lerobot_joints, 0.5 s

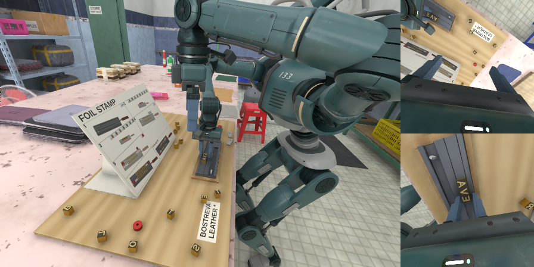R joints 98 2 -111 95 -84 68 17, 377 61 48, 0 1 -100, 96 -28 0, 25. L joints 131 48 -112 93 -63 98 -138, 454 265 308, 0 0 -100, 0 100 0, 110. Torso joints 301. Base. Camera 476 671 480, -10 -87 -48, -99 9 6
{"right_j1.pos": 97.8, "right_j2.pos": 2.3, "right_j3.pos": -110.8, "right_j4.pos": 95.4, "right_j5.pos": -83.9, "right_j6.pos": 68.1, "right_j7.pos": 16.7, "right_grip.pos": 23, "left_j1.pos": 130.7, "left_j2.pos": 48.5, "left_j3.pos": -111.9, "left_j4.pos": 93.4, "left_j5.pos": -63.4, "left_j6.pos": 98.3, "left_j7.pos": -138.2, "left_grip.pos": 100, "t1.pos": 300.6, "forward.pos": 0.0, "left.pos": 0.0, "turn_left.pos": 0.0}

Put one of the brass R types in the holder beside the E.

{"right_j1.pos": 101.3, "right_j2.pos": 6.3, "right_j3.pos": -108.9, "right_j4.pos": 101.0, "right_j5.pos": -81.9, "right_j6.pos": 70.0, "right_j7.pos": 19.5, "right_grip.pos": 23, "left_j1.pos": 130.8, "left_j2.pos": 48.4, "left_j3.pos": -111.9, "left_j4.pos": 93.4, "left_j5.pos": -63.4, "left_j6.pos": 98.3, "left_j7.pos": -138.1, "left_grip.pos": 100, "t1.pos": 300.7, "forward.pos": 0.0, "left.pos": 0.0, "turn_left.pos": 0.0}
